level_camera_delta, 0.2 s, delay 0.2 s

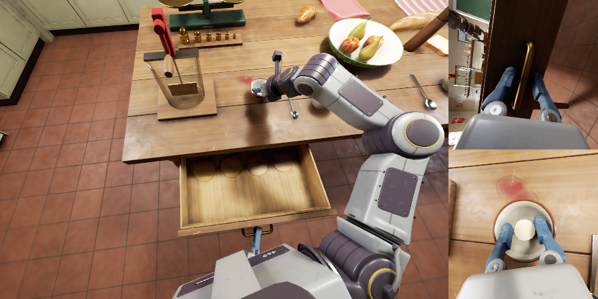R 140 446 420, -25 76 60, 93 0 38, 34. L 114 582 -78, 26 18 95, 2 98 -19, 24. Base. Camera 625, 0 93 36, 100 0 0

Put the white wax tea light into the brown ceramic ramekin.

R501507500500500500498 L500500500500500500500 B500500500
